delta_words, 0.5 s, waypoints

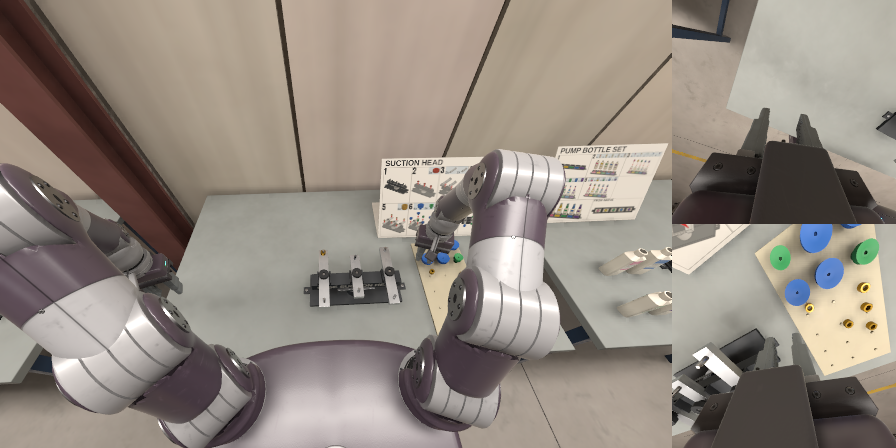R 279 668 405, -1 100 0, 96 1 -28, 24. L -430 594 259, 0 100 -1, 94 0 34, 40. Base. Camera 783, 0 78 63, 100 0 0

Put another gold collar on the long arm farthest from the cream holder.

R right 147 down 57 near 9 ccw 18 tipright 1 L right 1 B500500500
